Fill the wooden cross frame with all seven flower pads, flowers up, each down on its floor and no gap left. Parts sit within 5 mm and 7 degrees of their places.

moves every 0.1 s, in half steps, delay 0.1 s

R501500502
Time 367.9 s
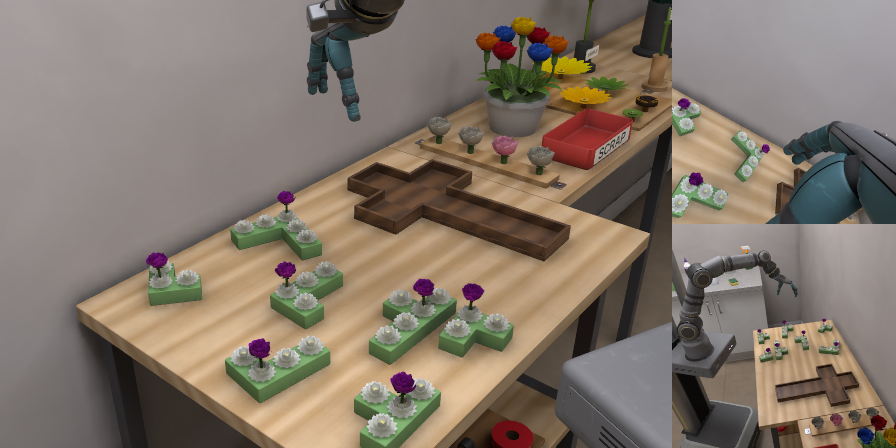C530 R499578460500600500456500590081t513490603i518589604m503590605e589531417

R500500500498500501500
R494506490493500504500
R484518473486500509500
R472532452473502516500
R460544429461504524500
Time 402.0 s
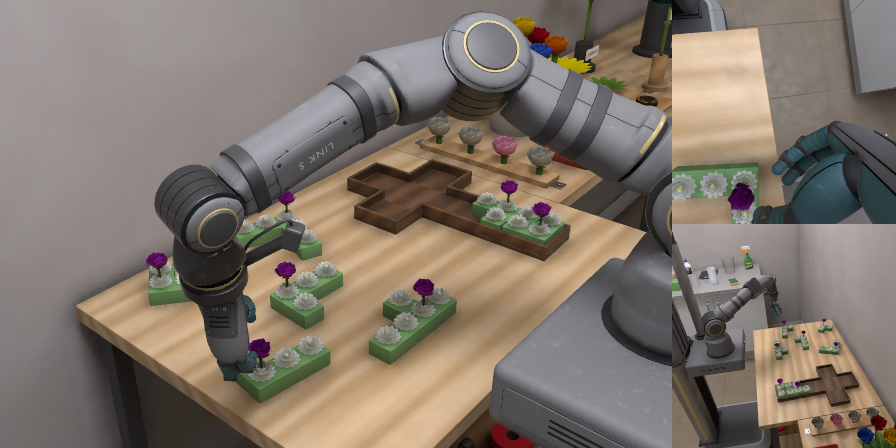C530 R475634421510564576492577437030t512518605i518561606m504561605e535563438

R509560553
R509550553
R507538545
R505522528
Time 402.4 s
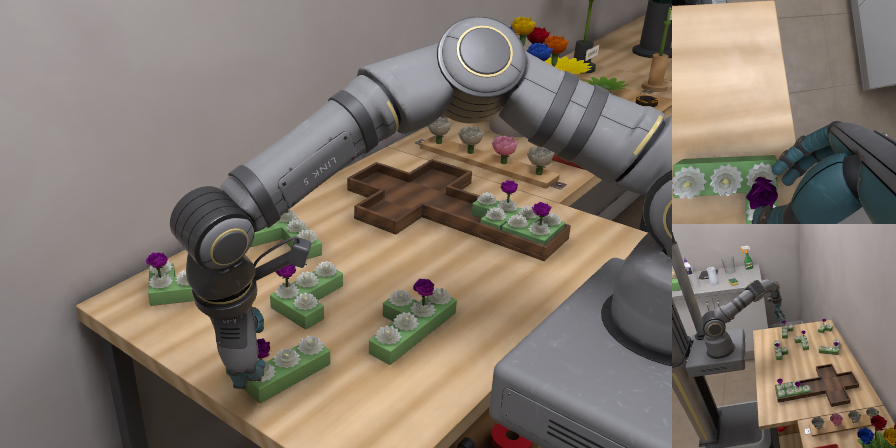C530 R476643428510564576492577437030t512518605i518561606m504561605e536565442

hold
hold
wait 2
R502500501t501506500i500494500m500495500
R503500500
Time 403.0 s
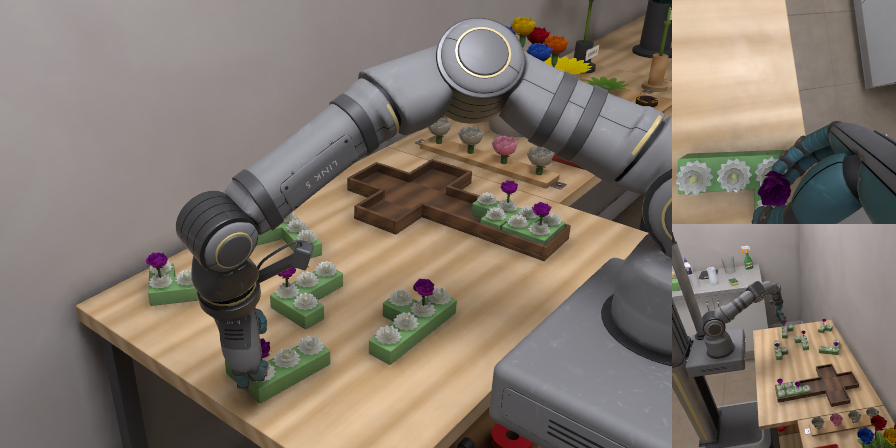C530 R476644430510564576492577436030t512518605i518561606m504561605e536565443

Ri500494500m500495500
Rt500505500i500493500m500495500
Rt500499500i500494500m500495500
Rt500500499i500498500m500499500
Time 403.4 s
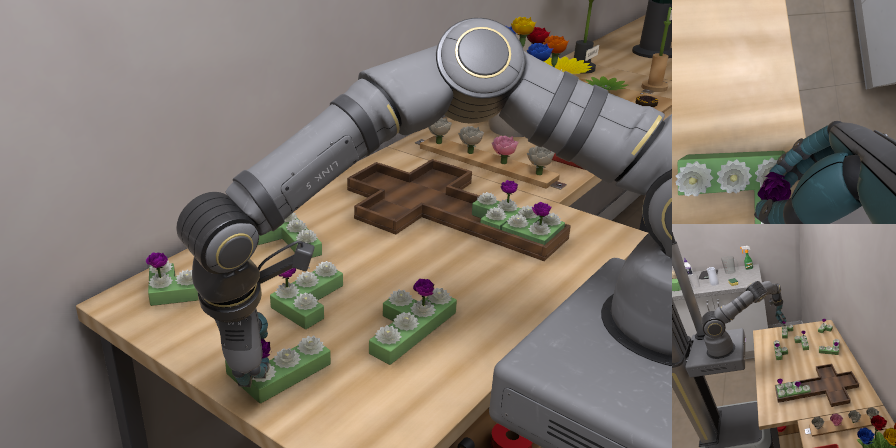C530 R476645430510564576492577436019t513523605i518554606m504555606e536565443

Rt500506498i499497498
R502496501t501510498i499497498m500500499
R500478503m500499499
R501456506t501507499i500495499m500498499
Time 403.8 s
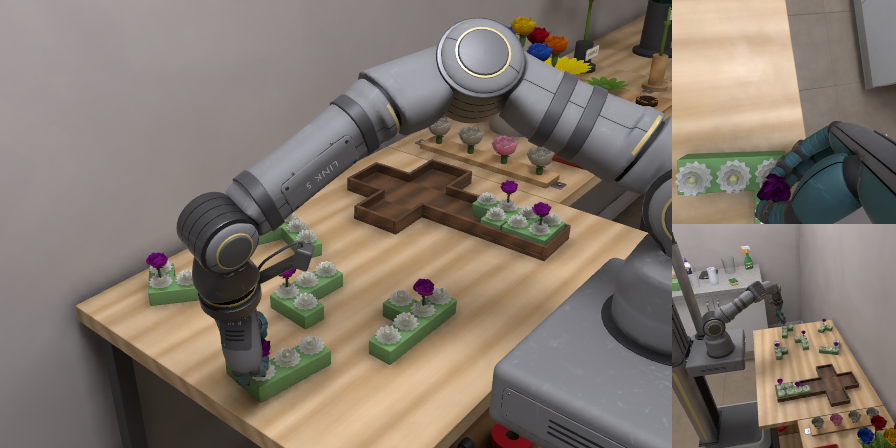C530 R476644430510564576492577436018t513524604i518553605m504555605e536565443

R507422515500496500500
R513396529500490500500
R526392556500478500500
R540404585500466500500
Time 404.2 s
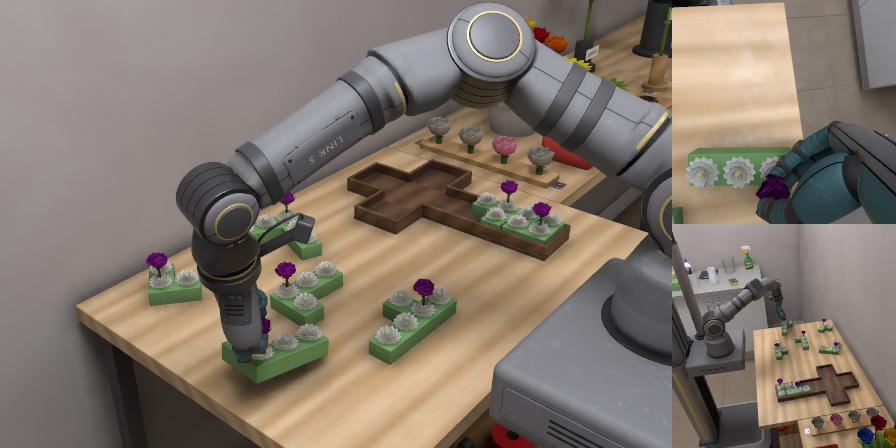C530 R477632432507564576494577436016t513524604i518552606m504554605e542557446

R553432614500454500500
R563458636503446500500e608446570
R567480647503442500500
R571492652503440500500
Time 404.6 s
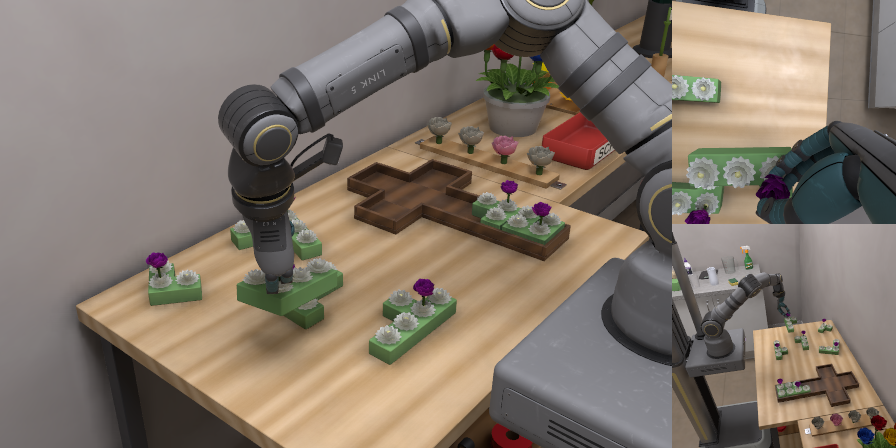C530 R484622450488564576510577437016t513524604i518552606m504554605e558547456

R571498652503440500500
R570500653503438500500
R570500653503438500500
R569500655502440501500e614516550
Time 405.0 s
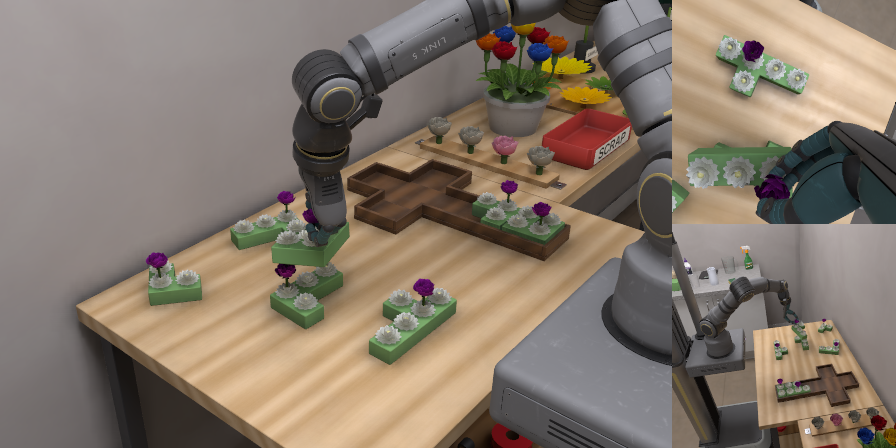C530 R495621474463563568530578445016t513524604i518552606m504554605e577544464

R569500655502440501500e611532550
R567500657503440502500
R567498657503438502500
R567498657503438502500
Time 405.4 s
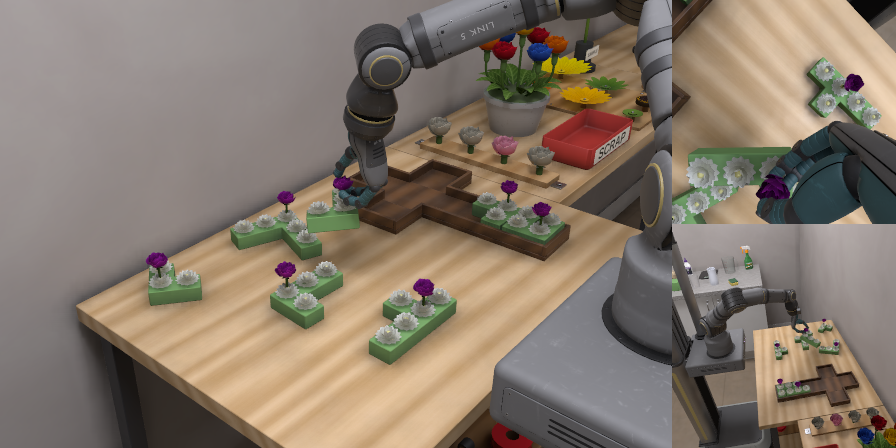C530 R505621498442562552546578458016t513524604i518552606m504554605e594550472

R567498657502438501500
R567500657502438501500
R567502657502438501500
R564506654503440502500
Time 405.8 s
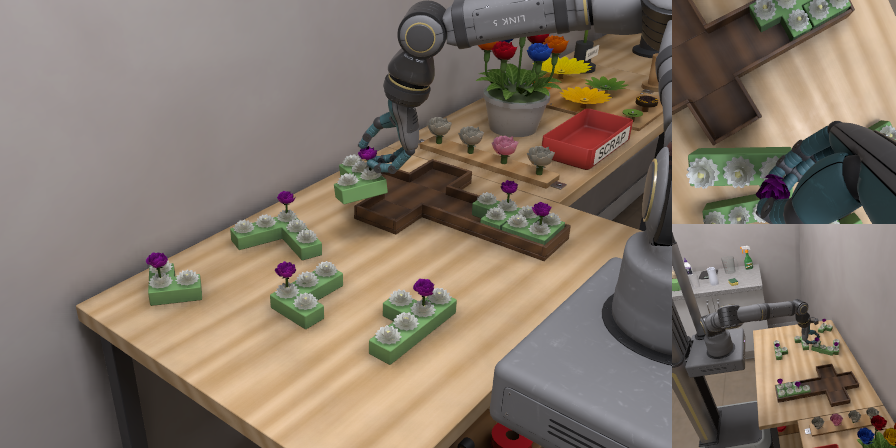C530 R515621523427561530557579476016t513524604i518552606m504554605e603562479

R560518646503442502500
R555534633502448501500
R545550609502456501500
R534558583502466501500
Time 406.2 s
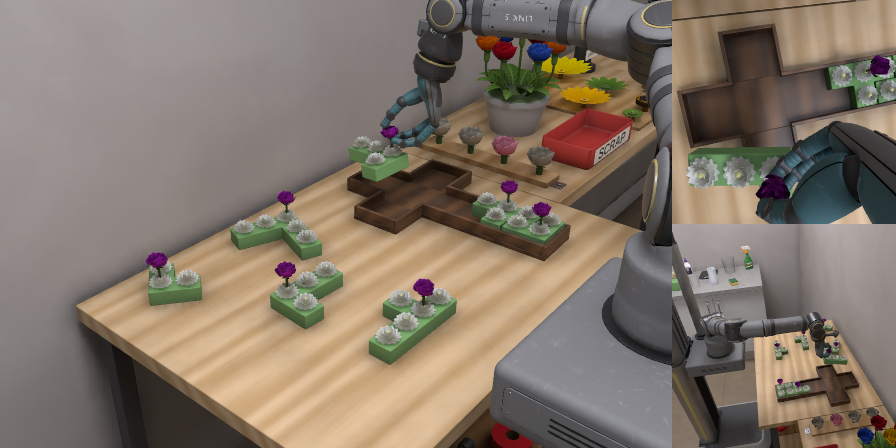C530 R524624545420560506560580495016t513524604i518552606m504554605e597575484

R520550551502478501500
R509536529
R503520512
R499508504501498498500
